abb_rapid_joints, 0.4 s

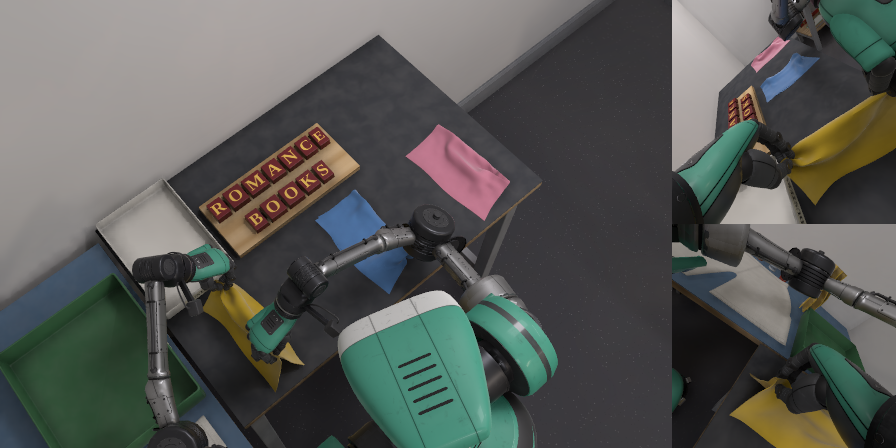R joints 98 14 -61 108 86 -77 1, 409 142 100, -2 7 -100, 1 100 7, 0, tips 17 44 122, 23 55 126, 7 53 124, -10 43 56, -22 42 51. L joints 114 41 -74 76 115 -88 -51, 601 143 101, -1 7 -100, 1 100 7, 0, tips 17 -45 122, 25 -56 126, 6 -58 123, -10 -43 56, -22 -42 51. Torso joints 88. Base. Camera -12 260 1520, 36 -25 -90, -64 -77 -4
T_ROB_R: MoveAbsJ [98.3,13.7,-60.6,107.7,86.4,-77.5,0.5], vmax, fine, tool0;
T_ROB_R: g_MoveTo 0.0;
T_ROB_R: Set_thumb [16.5,43.6,122.2];
T_ROB_R: Set_index [23.4,55.1,125.9];
T_ROB_R: Set_middle [6.6,53.1,124.3];
T_ROB_R: Set_ring [-9.7,42.7,55.7];
T_ROB_R: Set_little [-21.9,41.6,51.1];
T_ROB_L: MoveAbsJ [114.1,41.0,-74.4,76.4,115.2,-88.2,-51.1], vmax, fine, tool0;
T_ROB_L: g_MoveTo 0.0;
T_ROB_L: Set_thumb [16.7,-45.2,121.8];
T_ROB_L: Set_index [25.2,-56.3,125.5];
T_ROB_L: Set_middle [6.3,-58.2,123.1];
T_ROB_L: Set_ring [-10.0,-43.2,56.0];
T_ROB_L: Set_little [-21.8,-41.5,50.9];
Set_torso [88.4];
Set_base [0.0,0.0,0.0];

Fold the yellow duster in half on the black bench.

T_ROB_R: MoveAbsJ [98.4,12.5,-58.3,107.0,86.5,-75.3,0.8], vmax, fine, tool0;
T_ROB_R: Set_thumb [16.7,56.1,116.9];
T_ROB_R: Set_index [20.9,43.2,121.0];
T_ROB_R: Set_middle [5.6,45.1,120.3];
T_ROB_R: Set_ring [-9.9,42.2,55.9];
T_ROB_R: Set_little [-21.4,40.9,51.4];
T_ROB_L: MoveAbsJ [118.7,39.0,-75.8,73.2,113.7,-93.7,-50.5], vmax, fine, tool0;
T_ROB_L: Set_thumb [17.6,-56.7,116.9];
T_ROB_L: Set_index [21.7,-45.3,121.3];
T_ROB_L: Set_middle [6.0,-55.7,121.4];
T_ROB_L: Set_ring [-10.3,-42.8,55.5];
T_ROB_L: Set_little [-21.4,-41.5,50.9];
Set_torso [87.6];
Set_base [0.0,0.1,0.0];
